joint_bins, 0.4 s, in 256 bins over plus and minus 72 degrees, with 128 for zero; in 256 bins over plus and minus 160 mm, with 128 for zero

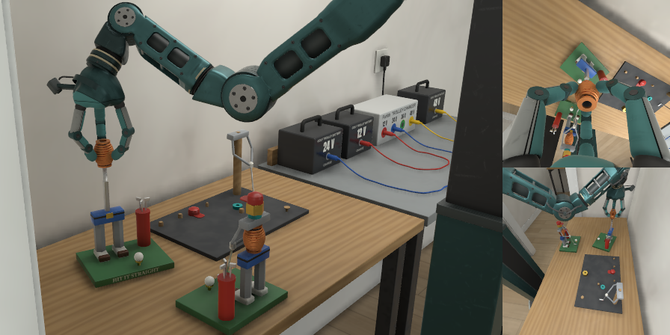R joints -24 42 81 35 -99 132, 533 271 235, -1 0 -100, -8 -100 0, 33, tips 0 -24 152, 23 13 152, -22 12 152. Torso joints 753. Camera -384 936 606, 60 -72 -34, -77 -64 2

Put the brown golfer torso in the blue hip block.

128 125 124 128 133 124 32 128 128 128 128 128 128 128 128 128 128
